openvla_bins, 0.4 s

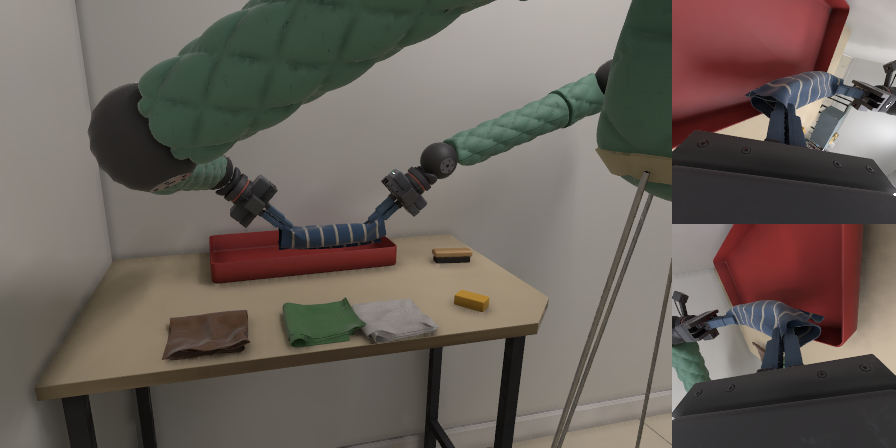R 95 -11 1142, -73 68 5, 65 67 36, 4. L -116 4 1089, 73 59 35, 65 -75 -9, 3. Base. Camera 417, 0 -96 -28

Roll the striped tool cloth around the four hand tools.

126 134 136 119 129 124 15 126 134 135 120 126 129 0 128 128 128
